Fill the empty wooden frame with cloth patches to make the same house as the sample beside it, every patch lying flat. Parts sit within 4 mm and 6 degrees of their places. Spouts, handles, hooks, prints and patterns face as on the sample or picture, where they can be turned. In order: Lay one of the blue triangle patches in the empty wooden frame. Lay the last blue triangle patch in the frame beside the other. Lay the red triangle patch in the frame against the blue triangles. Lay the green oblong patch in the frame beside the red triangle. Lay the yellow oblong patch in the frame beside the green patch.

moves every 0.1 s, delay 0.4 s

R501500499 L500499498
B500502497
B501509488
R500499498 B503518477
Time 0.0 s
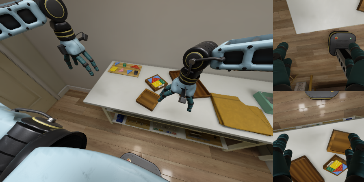C549 R544586310500600500407500538111t519434631i519566631m481566631r481434631e585501252 L435566344500600500593500462112t519566631i519434631m481434631r481566631e390523284

B505527465
B506535454
R498500501 L498501501 B508543444
B510549436
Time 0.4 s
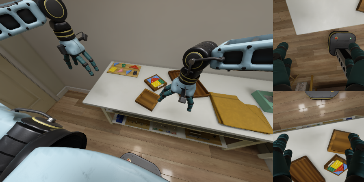C549 R544586310500600500407500538111t519434631i519566631m481566631r481434631e584501253 L434565345500600500593500462112t519566631i519434631m481434631r481566631e389524283

B511554430
B511557425
B512560421
B513561420
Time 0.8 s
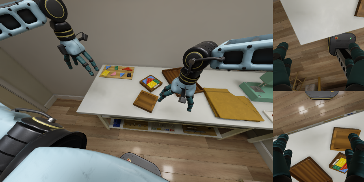C549 R544586310500600500407500538111t519434631i519566631m481566631r481434631e586501253 L434565345500600500593500462112t519566631i519434631m481434631r481566631e390524280

B513560420
B513558423
B512556427
B510552433
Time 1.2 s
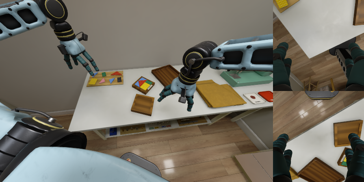C549 R544586310500600500407500538111t519434631i519566631m481566631r481434631e587501254 L435566345500600500593500462112t519566631i519434631m481434631r481566631e391523279

B509546440
B507539448
B506531458
B504523470
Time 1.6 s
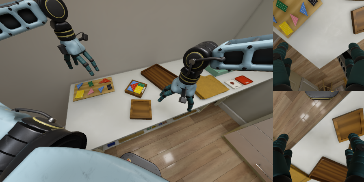C549 R544586310500600500407500538111t519434631i519566631m481566631r481434631e587501253 L435566345500600499593500462112t519566631i519434631m481434631r481566631e391523280

B502514482
hold
hold
hold
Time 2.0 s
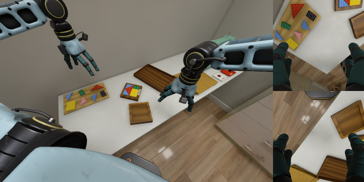C549 R544586309500600500407500538111t519434631i519566631m481566631r481434631e587501252 L435566344500600500593500462112t519566631i519434631m481434631r481566631e391523281

hold
hold
hold
hold
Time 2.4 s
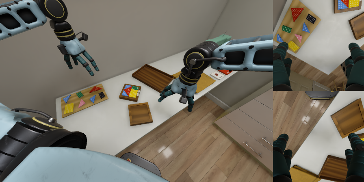C549 R544586309500600500407500538111t519434631i519566631m481566631r481434631e585501252 L435565344500600500593500462112t519566631i519434631m481434631r481566631e390523284

hold
hold
L500499499
L496501500500498500500
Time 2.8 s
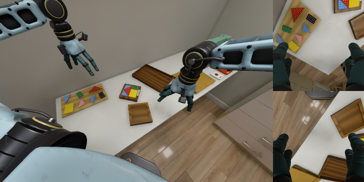C549 R544586310500600500407500538111t519434631i519566631m481566631r481434631e585501252 L434566345500600500593500462112t519566631i519434631m481434631r481566631e390524284

L491503500501496500500
L485505501501494500500e495505494
L480508501501491499500e494506491
L474511502501489499500e492508489
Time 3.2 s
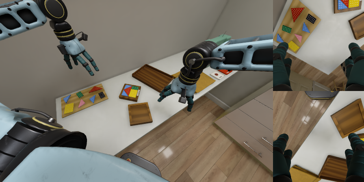C549 R544586310500600500407500538111t519434631i519566631m481566631r481434631e585501252 L434566345500600500593500462112t519566631i519434631m481434631r481566631e390523284

L471515502502487499500e490514488
L469520502501486499500e490518490
L470525502501486498500e490522490
L472530502500486498500e491523492
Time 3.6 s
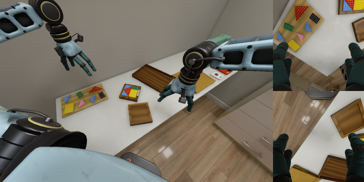C549 R544586310500600500407500538111t519434631i519566631m481566631r481434631e585501252 L429568346501600501595499470112t519566631i519434631m481434631r481566631e388525282

L476533502500487498500e492527495
L481536501499488499500e493530498
L487537502498490499500e495529501
L492538503498492500500e497528505
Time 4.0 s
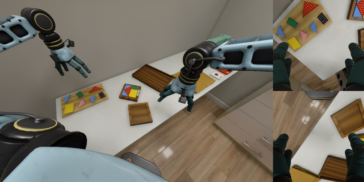C549 R544586310500600500407500538111t519434631i519566631m481566631r481434631e585501252 L418576347504600502599496487112t519566631i519434631m481434631r481566631e385531277

L497537504498493501500e499525508
L501534505499495501500e500521509
Re500501501 L504530505499497502500e502518509
Re500501501 L504526505500498503500e503515509
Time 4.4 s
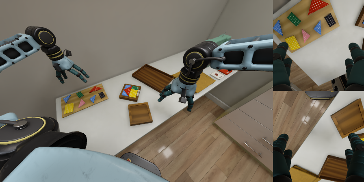C549 R544586310500600500407500538111t519434631i519566631m481566631r481434631e585501252 L411589348506600501600494501112t519566631i519434631m481434631r481566631e382541276

L505521505500498503500e504511510
Re499501501 L504517505500499503500e503509509
L504513504500499503500e504506508
L503509503e503504506
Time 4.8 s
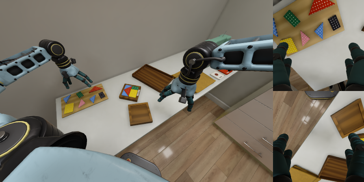C549 R544586310500600500407500538111t519434631i519566631m481566631r481434631e585501252 L411601350505600499600495507112t519566631i519434631m481434631r481566631e382549278

L502506501501500502500e502502504
Le502503501
hold
hold
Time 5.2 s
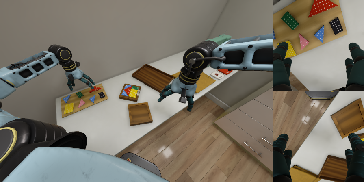C549 R544586310500600500407500538111t519434631i519566631m481566631r481434631e585501252 L413607353501600499600499509112t519566631i519434631m481434631r481566631e383552281

hold
hold
hold
hold
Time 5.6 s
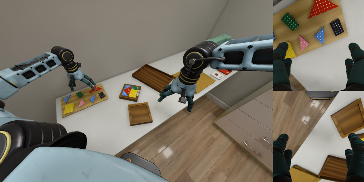C549 R544586310500600500407500538111t519434631i519566631m481566631r481434631e585501252 L413608353500600500600500508112t519566631i519434631m481434631r481566631e383553282

L501499498
L501498497
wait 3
R505500497 L501507499t500494500i500506500m500506500r500494500
R511500494 L501516499t500488500i500512500m500512500r500488500
R518500491 L501529499t500488500i500512500m500512500r500488500
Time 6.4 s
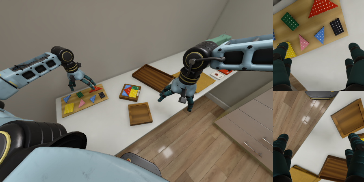C549 R544586310500600500407500538111t519434631i519566631m481566631r481434631e585501252 L413608353500600500600500508112t519566631i519434631m481434631r481566631e383553282

R522499490 L501538499t500489500i500511500m500511500r500489500
R520499490 L501544498t500489500i500511500m500511500r500489500
R516499492 L500543499t500489500i500511500m500511500r500489500
R510500495 L500536499t500489500i500511500m500511500r500489500
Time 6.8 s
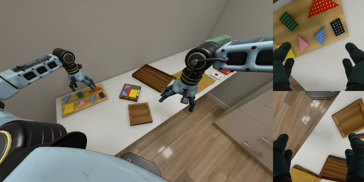C549 R546586309500600500407500538111t519434631i519566631m481566631r481434631e586501251 L413612353500600500600500508099t519557631i519442631m481442631r481558631e383553282

L500526499t500489500i500511500m500511500r500489500
L500513499t500489500i500511500m500511500r500489500
L500505498t500488500i500511500m500511500r500489500
Lt500488500i500512500m500512500r500488500
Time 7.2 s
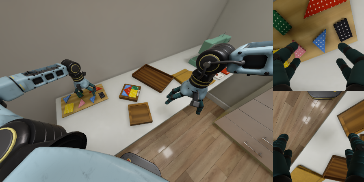C549 R552586306500600500407500538111t519434631i519566631m481566631r481434631e590501247 L413627353500600499600500508073t519544631i519455631m481455631r481545631e384553284

Lt500489500i500512500m500512500r500488500
Lt500494500i500507500m500507500r500493500
Li500506499m500506499r500494499
Lt500496499i500505499m500505499r500495499
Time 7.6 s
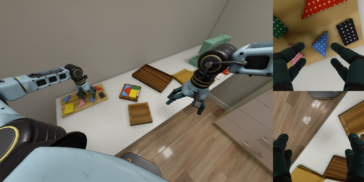C549 R553586306500600500407500538111t519434631i519566631m481566631r481434631e591501246 L413632353500600500600500508046t519529631i519467632m481467632r481533632e385553285

R501499498 Lt500493498i500510497m500510497r500490497
Lt500500499i500502500m500502500r500498500
Lt500503501
hold
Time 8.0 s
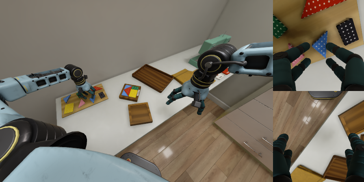C549 R553586306500600500407500538111t519434631i519566631m481566631r481434631e591501246 L413632353500600500600500508028t519521631i519477631m481477631r481523631e385553285

hold
L501500499
L500502500
L500504500
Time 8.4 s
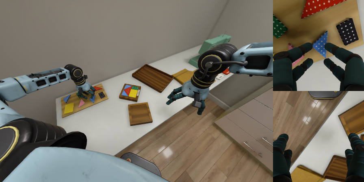C549 R553586306500600500407500538111t519434631i519566631m481566631r481434631e591501246 L413632353500600500600500508024t519521631i519480631m481480631r481520631e385553285

L500505501
L500506500
L500506499
L500506499
L500506499
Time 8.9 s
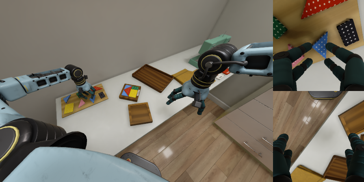C549 R553586306500600500407500538111t519434631i519566631m481566631r481434631e591501246 L413633353500600500600500508025t519521632i519480631m481480631r481520631e385553286

L500506499
L501506499
L501505499
L501505499
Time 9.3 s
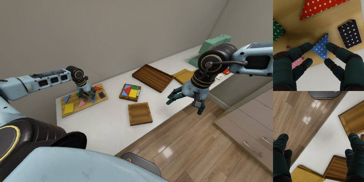C549 R553586306500600500407500538111t519434631i519566631m481566631r481434631e591501246 L413636353500600500600500508025t519521632i519480631m481480631r481520631e385553287

L500505498
L500506498
L500506499
L500506499
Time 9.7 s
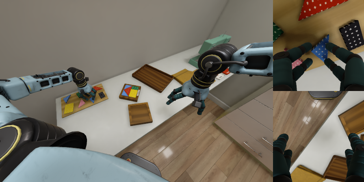C549 R553586306500600500407500538111t519434631i519566631m481566631r481434631e591501246 L413638353500600500600500508025t519521632i519480631m481480631r481520631e386553288

L500499499
Lt500501500r500502501
hold
hold
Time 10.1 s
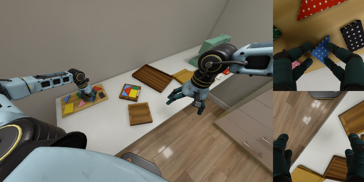C549 R553586306500600500407500538111t519434631i519566631m481566631r481434631e591501246 L413640353500600500600500508024t519521631i519480631m481480631r481520631e386553289

hold
hold
hold
hold
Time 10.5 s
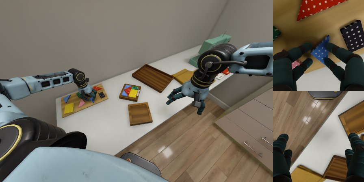C549 R553586306500600500407500538111t519434631i519566631m481566631r481434631e591501246 L413640353500600500600500508025t518521631i519480631m481480631r481520631e386553288

L500498499500499500500i500499500m500499500
L500497498
Lr500501500
L501498497500499500500
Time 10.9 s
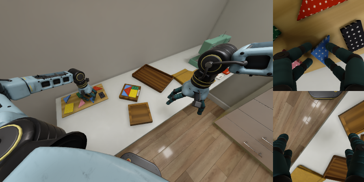C549 R553586306500600500407500538111t519434631i519566631m481566631r481434631e591501246 L413640353500600500600500508025t518521631i519480631m481480631r481521631e386553288

L501500497
L502502498
L503502499
L505501499r500499500
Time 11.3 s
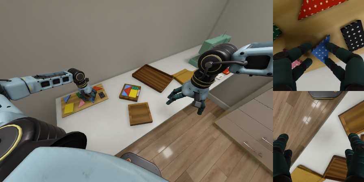C549 R553586306500600500407500538111t519434631i519566631m481566631r481434631e591501246 L413639353500600500600500509026t519521631i519479631m481479631r481521631e386553288

L506501499
L506502499
L506502500
L505503499
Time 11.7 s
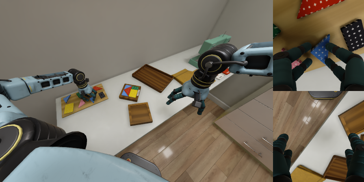C549 R553586306500600500407500538111t519434631i519566631m481566631r481434631e591501246 L413640353500600500600500510026t518521631i519479631m481479631r481521631e386553288

L504502499
L502501499
hold
Li500505500m500505500
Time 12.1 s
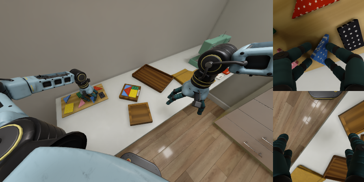C549 R553586306500600500407500538111t519434631i519566631m481566631r481434631e591501246 L415641353500600500600500510026t519521631i519479631m481479631r481521631e386553289

hold
Li500505500m500505500
Li500505500m500505500
Li500505500m500505500
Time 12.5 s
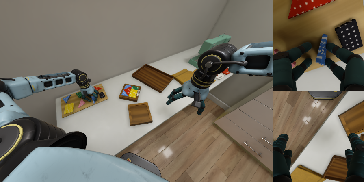C549 R553586306500600500407500538111t519434631i519566631m481566631r481434631e591501246 L416641353500600500600500510026t519521631i519479631m481479631r481521631e387553290

Li500505500m500505500
Li500505500m500505500
Li500505500m500505500
Li500505500m500505500
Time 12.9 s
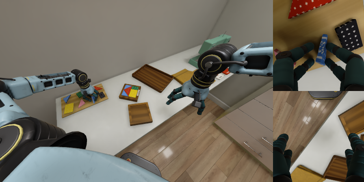C549 R553586306500600500407500538111t519434631i519566631m481566631r481434631e591501246 L416641353500600500600500510020t519521631i519484631m481484631r481521631e387553290

Li500505500m500505500
Lt500498499i500502499m500502499r500497499
Lt500494498i500507496m500507496r500491497
Lt500490497i500511494m500511494r500485495
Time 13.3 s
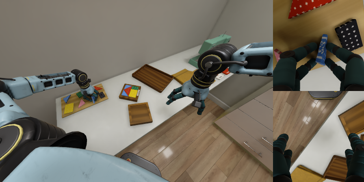C549 R553586306500600500407500538111t519434631i519566631m481566631r481434631e591501246 L416641353500600500600500510015t519521631i519490631m481490631r481521631e387553290

Lt500490497i500513493m500513493r500484494
hold
Lr500486495
hold
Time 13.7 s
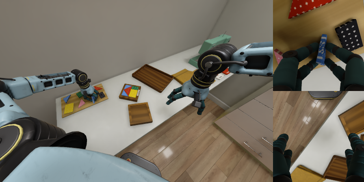C549 R553586306500600500407500538111t519434631i519566631m481566631r481434631e591501246 L416641353500600500600500510009t519520630i519495630m481495630r481519631e387553290

Li500511494
hold
hold
L500491499
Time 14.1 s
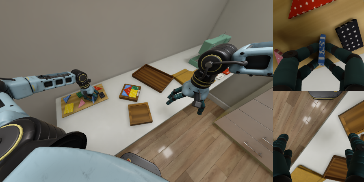C549 R553586306500600500407500538111t519434631i519566631m481566631r481434631e591501246 L416641353500600500600500510006t519518630i519496629m481496629r481518630e387553290

L501481499
L506468497
L512461495500502500500
L523464493500513500500
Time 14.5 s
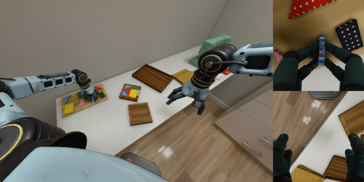C549 R553586306500600500407500538111t519434631i519566631m481566631r481434631e591501246 L416641353500600500600500510005t519518630i519496629m481496629r481517630e387553290

L532474491500526501500
L544487488500536501500
L552496485500540500500
L557501484500541500500
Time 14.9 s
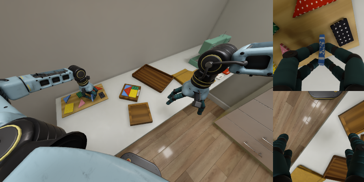C549 R553586306500600500407500538111t519434631i519566631m481566631r481434631e591501246 L418632352500600500600500509005t519518630i519496629m481496629r481517630e385553287

L559502483499542499500
L559503483499542499500
L559503482499542499500e523495533
L559503483500541499500e526495534
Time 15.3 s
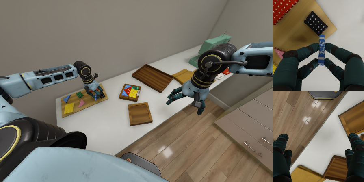C549 R553586306500600500407500538111t519434631i519566631m481566631r481434631e591501246 L431626349499600500596501472005t519518630i519496629m481496629r481517630e387552290

L559502483500541499500e532494535
L559502483500541500500e536495534
L559502483500542499500e539495533
L559503483500542499500
